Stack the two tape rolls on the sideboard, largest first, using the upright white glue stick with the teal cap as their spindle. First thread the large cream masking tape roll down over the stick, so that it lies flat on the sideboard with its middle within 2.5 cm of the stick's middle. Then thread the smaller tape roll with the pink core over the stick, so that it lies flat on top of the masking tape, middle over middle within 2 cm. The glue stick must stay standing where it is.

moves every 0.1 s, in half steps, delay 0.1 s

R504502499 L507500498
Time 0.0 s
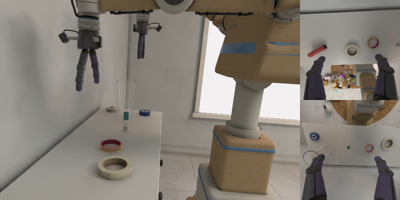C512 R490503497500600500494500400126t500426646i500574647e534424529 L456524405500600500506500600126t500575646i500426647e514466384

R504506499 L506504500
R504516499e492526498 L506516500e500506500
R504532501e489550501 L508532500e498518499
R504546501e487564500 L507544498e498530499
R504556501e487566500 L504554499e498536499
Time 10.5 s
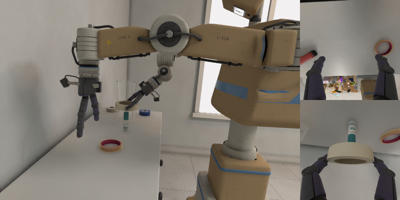C512 R477563501427568490513500401101t500442646i500560647e536492559 L457557405500600500506500600126t500575646i500426647e513491383

R503526497500502500500
R503552497
R503574497
R503586499e503548497
R503586499e502544494
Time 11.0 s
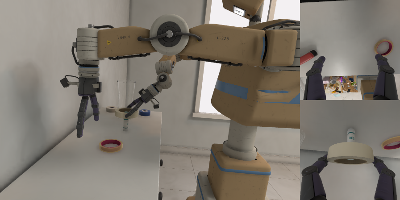C512 R477572501427568491512500401101t500442646i500560647e535499559 L457557405500600500506500600126t500575646i500426647e513491383

R503576499e500538492
R504562501e500530492
R504546501
R503532499498500499500
R503520499t500520500i500468500
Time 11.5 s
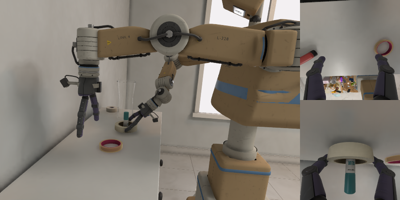C512 R477590501427568491512500401101t500442646i500560647e535509556 L457557405500600500506500600126t500575646i500426647e513491383

R503510499500500500500t500507501i500489502
Rt500499500i500501500
Rt500497500i500503500
Rt500496500i500505500
Rt500493500i500506500
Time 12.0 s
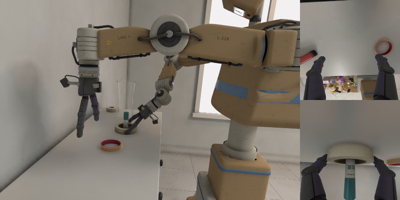C512 R477592501427568491512499401106t500439646i500562647e535510556 L457557405500600500506500600126t500575646i500426647e513491383

Rt500495500i500502500
Rt500498500
hold
hold
hold
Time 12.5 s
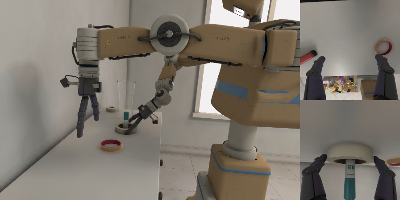C512 R477592501427568491512499401116t500433646i500566647e535510556 L457557405500600500506500600126t500575646i500426647e513491383

hold
hold
R503502499
hold
hold
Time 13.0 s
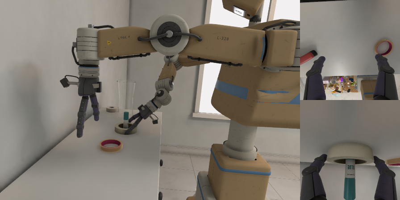C512 R477592501427568491512499401116t500433646i500566647e535510556 L457557405500600500506500600126t500575646i500426647e513491383

R509486499t500498500i500503500
R516472501
R516470503t500498500
R515474500t500501500
R518456495t500501500i500499500e500472506
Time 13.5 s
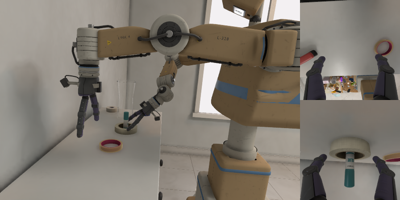C512 R480587501427568491512499401121t500431646i500569647e536508558 L457557405500600500506500600126t500575646i500426647e513491383

R522432484500498500500e492460498
R517420459501494496500e471452470
R505424437504488493500e456444440
R488436417505486491500e449444421
R478456403505484489500e454452412
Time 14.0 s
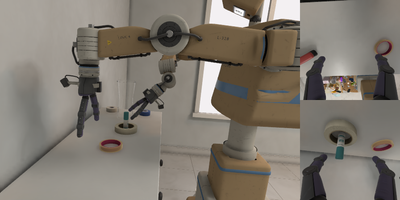C512 R483571493429569487517499401119t500432646i500568647e532499554 L457557405500600500506500600126t500575646i500426647e513491383

R471478397505482489500e461468415
R467492396505482489500e470484415
R463506395503482490500e475494417
R464520399503482490500
R466534412502482492500
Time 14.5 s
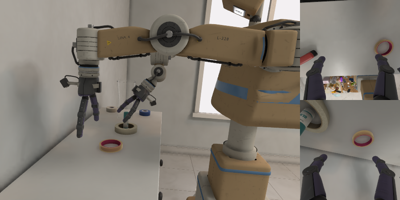C512 R474566465439577480533501406119t500432646i500568647e523494532 L457557405500600500506500600126t500575646i500426647e513491383

R470546426502484492500
R478550449502486494500
R487548469499488496500
R495538488499492497500
R501526498501496498500
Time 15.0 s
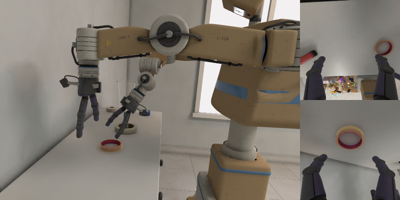C512 R468577450448581474545500411119t500432646i500568647e522500517 L457557405500600500506500600126t500575646i500426647e513491383

R501514503500498500500
hold
hold
hold
R502502501
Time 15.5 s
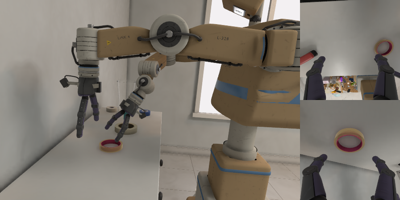C512 R467580450448581473546500411119t500432646i500568647e522502516 L457557405500600500506500600126t500575646i500426647e513491383

R502506501t500505500i500496500
R502524501
R501544503i500496500
R501552503t500502500i500496500
R501548503t500502500
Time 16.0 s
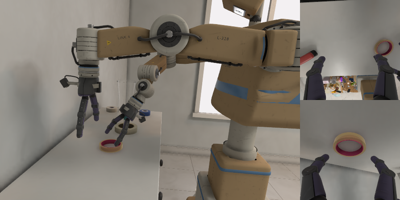C512 R467586450449582473546500411109t500437646i500563647e522505516 L457557405500600500506500600126t500575646i500426647e513491383

R503534503t500502500i500497500
R501522503t500501501i500496501
Rt500508501i500486501e499494496
R502504501t500502500i500497500
Rt500508500i500489500
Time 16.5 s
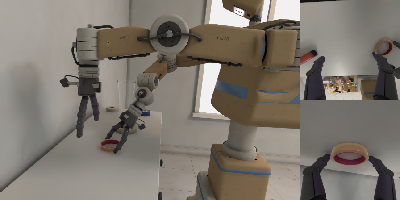C512 R467592450448581473546500411098t500441647i500556648e523510514 L457557405500600500506500600126t500575646i500426647e513491383

Rt500500499i500498500
Rt500511500i500482499
Rt500521500i500468496
Rt500525500i500464495
Rt500528499i500461493
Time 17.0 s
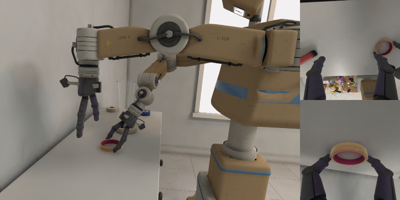C512 R467592450448581473546500411088t500445646i500550647e523509514 L457557405500600500506500600126t500575646i500426647e513491383

Rt500530497
hold
Ri500460492
hold
hold
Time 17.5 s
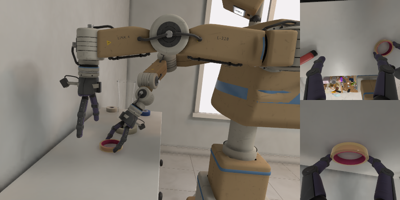C512 R467592450448581473546500411088t500447646i500551647e523509514 L457557405500600500506500600126t500575646i500426647e513491383

Rt500527498
hold
R501500503
hold
hold
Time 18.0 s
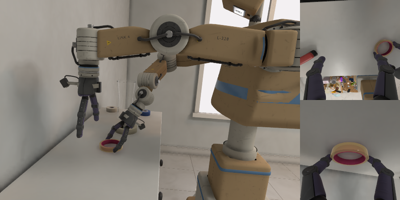C512 R467592450448581473546500411088t500447646i500551647e523509514 L457557405500600500506500600126t500575646i500426647e513491383

hold
R503480503500502500500
R505458506500504500500
R505434516500508500500
R508422530500512500500
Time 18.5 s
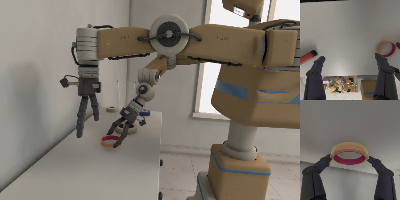C512 R467588451448581474545500410087t500447646i500551647e522507516 L457557405500600500506500600126t500575646i500426647e513491383

R511416547500516500500
R515418567500518500500
R518432585502518501500e506446561
R518446598502518501500e510450570
R521464601501518498500
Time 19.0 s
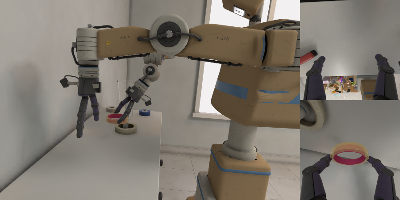C512 R471567467444581482531500405087t500446646i500551647e522495528 L457557405500600500506500600126t500575646i500426647e513491383

R522476605501518498500
R521488603501518498500
R520496592500516500500
R516502576500512500500
R514506563501510498500
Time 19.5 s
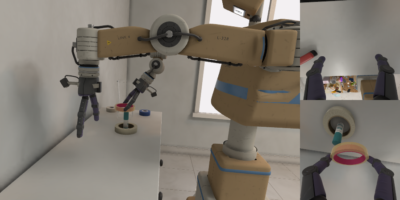C512 R476562492442581490517500401087t500446646i500551647e529490547 L457557405500600500506500600126t500575646i500426647e513491383

R510508541501506498500e513490527
R507506525502504501500e509488513
R503502511e503494505
hold
hold
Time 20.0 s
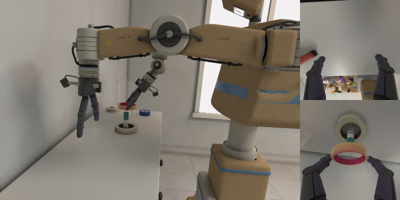C512 R477563501442581493513500401087t500446646i500551647e533490554 L457557405500600500506500600126t500575646i500426647e513491383

hold
hold
hold
R503502497
hold
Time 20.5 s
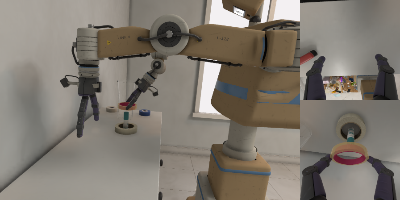C512 R477563501442581493513500401087t500446646i500551647e533490554 L457557405500600500506500600126t500575646i500426647e513491383

hold
hold
R503520499
R501542498
R501562498
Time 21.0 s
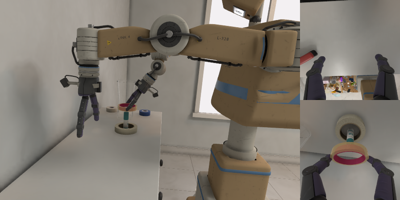C512 R477565500442581493513500401087t500446646i500551647e532491554 L457557405500600500506500600126t500575646i500426647e513491383

R501568498
R502568501498500499500
R504560501
R504550499
R503538499
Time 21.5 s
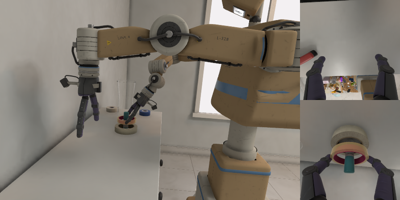C512 R477581500443582492513500401087t500447646i500551647e533502554 L457557405500600500506500600126t500575646i500426647e513491383

R503526499e498502493
R502516501t500520499i500469496e497494495
Rt500507500i500489500e499494497
Rt500499500i500501500
Rt500497500i500503500
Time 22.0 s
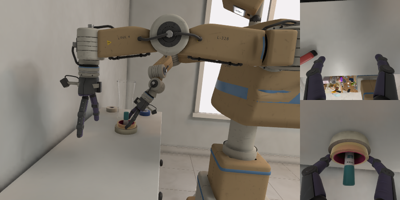C512 R477586500442581492513499401088t500446646i500551647e533504553 L457557405500600500506500600126t500575646i500426647e513491383

Rt500496500i500505500
Rt500496500i500505500
Rt500498500
Rt500501500
Rt500501500
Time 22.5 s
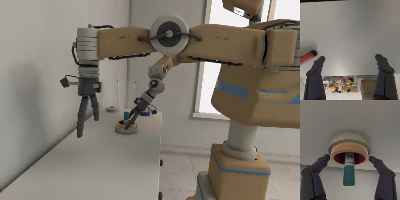C512 R477586500443581492513499401100t500441646i500557647e533504554 L457557405500600500506500600126t500575646i500426647e513491383

hold
hold
hold
R508486500t500493500i500507500
R515472500
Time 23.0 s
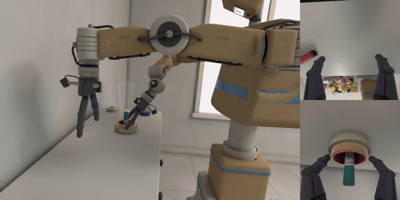C512 R477586500443581492513499401099t500441646i500558647e533504554 L457557405500600500506500600126t500575646i500426647e513491383

R515470500
R515474500t500499500
R527456502
R542434505
R552422508
